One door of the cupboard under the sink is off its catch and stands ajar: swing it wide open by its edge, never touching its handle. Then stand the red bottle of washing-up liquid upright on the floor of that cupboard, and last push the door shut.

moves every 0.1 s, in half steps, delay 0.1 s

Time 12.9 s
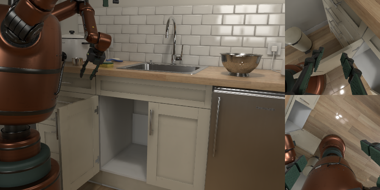C513 R461469565500600500541500409138e456427482 L418558654456577546587524542059e400451678

L537424617531498492540
L536428619522498490536
L536432619520496490500
L535434622514496489500e436486527
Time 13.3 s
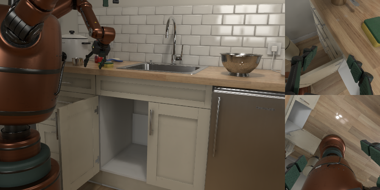C513 R461469565500600500541500409138e456427482 L424545673459572557588513546094e391447682

L534436623511494488500
L532436624510494489500
L529436624508492490500
L526438626509492492500
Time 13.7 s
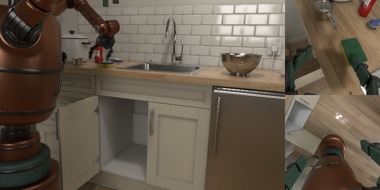C513 R461469565500600500541500409138e456427482 L430534694462571559586505550108e381447687

L524438627509492492500e465502515
L521438626510492494500e473500510
L517436627508492495500e481500507
L514436626508492497500e489504505
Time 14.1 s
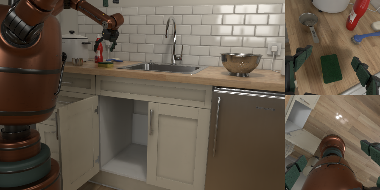C513 R461469565500600500541500409138e456427482 L434523715461571559583499555108e376447689

L510436627508492497500e496506505
L504440628507490500500e507508503
L496444628507486503500e516510499
L486456618506484506500e528514499
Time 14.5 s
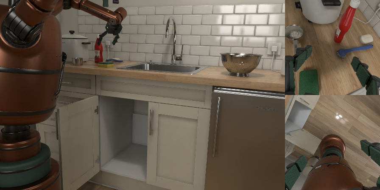C513 R461469565500600500541500409138e456427482 L436513736458569559580497560108e376448689

L480468603505484508500e534518497
L479480578505486508500
L478488555504488507500
L486494530
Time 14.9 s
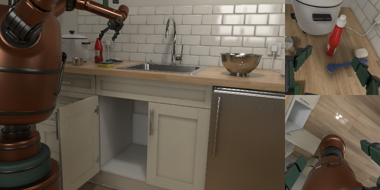C513 R462469565500600500541500409138e456427482 L433507753450567555574500568108e382451689

hold
L498498504501500502500
hold
hold
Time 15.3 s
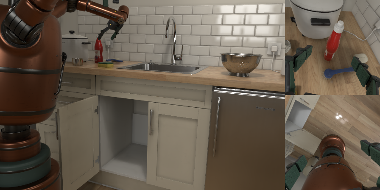C513 R461469565500600500541500409138e456427482 L431507755448565555572500569108e382452689

L488512510
L476524522
L462540536501498502500
L457550544
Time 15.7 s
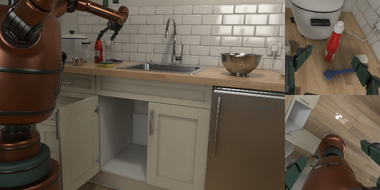C513 R461469565500600500541500409138e456427482 L429509757447565555572500569108e380453690

L455556548
L456558550e468536528
L455556548
L456554547
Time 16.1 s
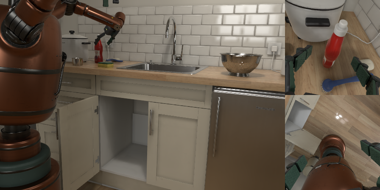C513 R461469565500600500541500409138e456427482 L422519766446565554571501570108e376459695

L461546539e472536523
L468538532502500499460
L476530525502500499460
L480522520502500499460
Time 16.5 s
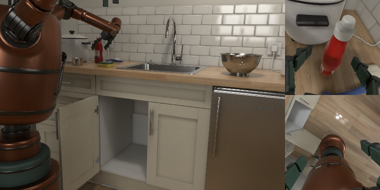C513 R462469565500600500541500409138e456427482 L415527773446565554571500570106e372464698

L486514511500500500460
L493506504500502500460
L498502501500502500460
L500498500500500500460
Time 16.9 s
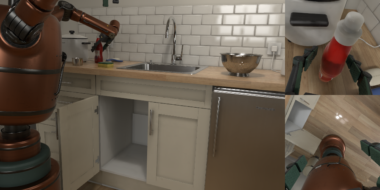C513 R461469565500600500541500409138e456427482 L413529775447564555572500570073e371465699

L500498500500500500460
L499498498500500500466
L499500498500500500500
L501496497
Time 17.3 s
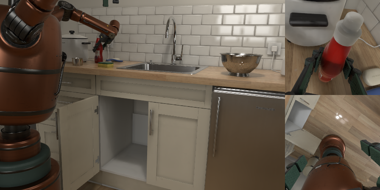C513 R461469565500600500541500409138e456427482 L413529775447564555572500570048e371465699

L502480496500500500500
L510458494500504500500
L525432484500508500500
L543420470499514498500
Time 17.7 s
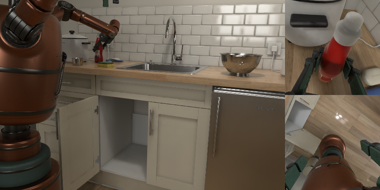C513 R462469565500600500541500409138e456427482 L414526774447564555572500569048e370463698

L566422448500524500500
L585432432502532499500e502462485
L587450409502536499500e496464486
L577466391500538500500e490466488
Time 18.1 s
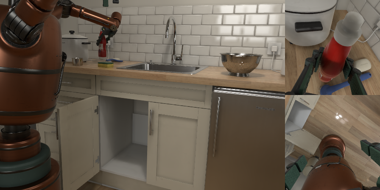C513 R461469565500600500541500409138e456427482 L425514766456565562582500558048e370457696

L564482378498538501500e483474492
L557490373498536501500e486478493
L550496371498536501500e490480492
L548496367500534500500e497482492
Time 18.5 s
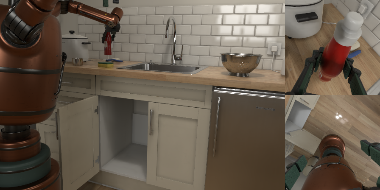C513 R461469565500600500541500409138e456427482 L437511746471564571593500538048e367453695

L546498364499536498500e501482490
L543500363497534499500e510482489
L539504364498534501500e516478485
L539504364498534501500
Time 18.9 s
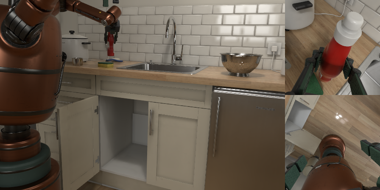C513 R461469565500600500541500409138e456427482 L445511723487564575599499517048e368450693

L539506364498534501500
L538506362498534501500
L536512363498532501500e545478474
L534518364498530501500e553478468
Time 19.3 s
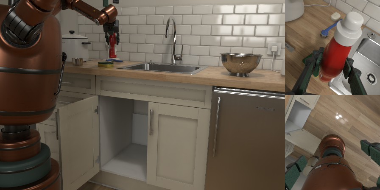C513 R461469565500600500541500409138e456427482 L451513700503564576600500497048e374447689

L533524365497528499500e562480463
L531532366497524499500e573484458
L529540367498522501500e583488452
L526548370498518501500e593496445
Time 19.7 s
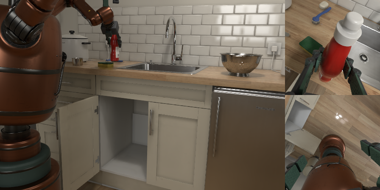C513 R461469565500600500541500409138e456427482 L457517677515565575598500480048e386444682

L527554371500516500500e599502439
L525560375499512498500e601510435
L521568380498510501500e603518427
L518574384498508501500e602526423
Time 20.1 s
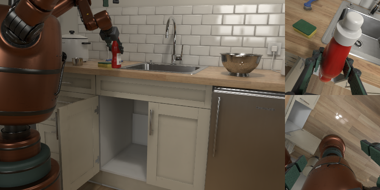C513 R462469565500600500541500409138e456427482 L461527655522564573596500472048e404445671

L517580389498504501500e603536415
L516586392e600546412
L513590394497498499500e593542397
L511594398497496499500e584536387
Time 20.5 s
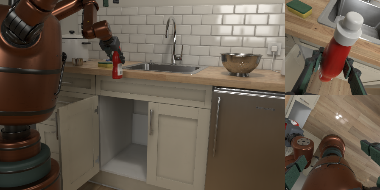C513 R462469565500600500541500409138e456427482 L465541636523565573595500470048e421452656

L510598404498494501500e577544387
L508600409498490501500
L506606413498488501500
L507606417499488498500
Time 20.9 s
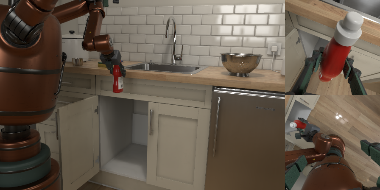C513 R461469565500600500541500409138e456427482 L466559620519565574597501475048e434463636

L503598427499488498500
L501584438499488498500
L500564455497490499500
L499546469497494499500
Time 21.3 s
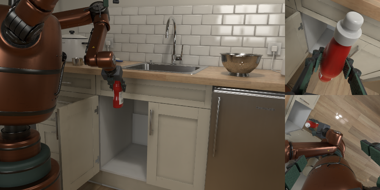C513 R462469565500600500541500409138e456427482 L467576607513565575598500482048e441478624

L499524484
hold
L501498497500500500500
hold
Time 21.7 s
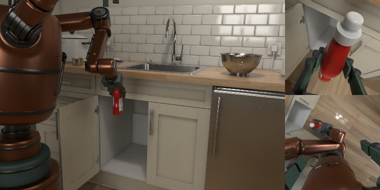C513 R462469565500600500541500409138e456427482 L467581604512565575599500484048e442481622

hold
L499498498
R500506500e517520504 L497504499
R500518500e536546508 L497516499e505528511
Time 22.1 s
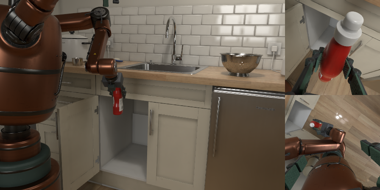C513 R462469565500600500541500409138e457428482 L468581604512565575599500484048e442481622

R503534501e552574514 L500530500e510552520
R504548502499500503500e557590518 L500546500e513572525
R502558503e558600520 L500558500e516582521
R501562502e555598519 L498560501e516582518
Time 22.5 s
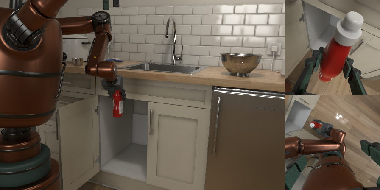C513 R462475565499600500541500409138e466442484 L467587604512565575599500484048e444492626

R500556500e545586519 L500552500e517572515
R499554498e540582517 L499550498e517570515
R498552501e538580518 L499550498e517568515
R498550501e535576518 L499550498e519568514
